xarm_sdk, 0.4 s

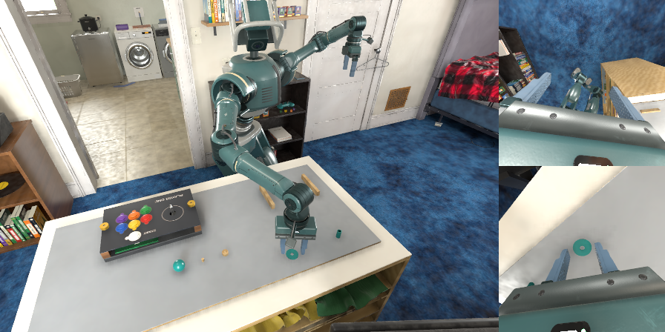R 498 -577 896, 1 0 -100, -89 -46 0, 48. L 370 347 1168, 0 0 -100, 50 -86 0, 110. Base. Camera 662 -1070 1573, -43 69 -58, 85 52 -2
right.set_servo_cartesian([498.0, -577.4, 896.2, -179.7, -0.4, -62.3])
right.set_gripper_position(369)
left.set_servo_cartesian([370.1, 346.7, 1168.3, 179.8, 0.0, 30.1])
left.set_gripper_position(850)
base.move(0.0, 0.0, 0.0)

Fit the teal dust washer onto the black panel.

right.set_servo_cartesian([496.5, -575.5, 884.6, -179.7, -0.3, -62.3])
left.set_servo_cartesian([370.1, 346.6, 1168.2, 179.8, 0.0, 30.1])
base.move(0.0, 0.2, 0.0)
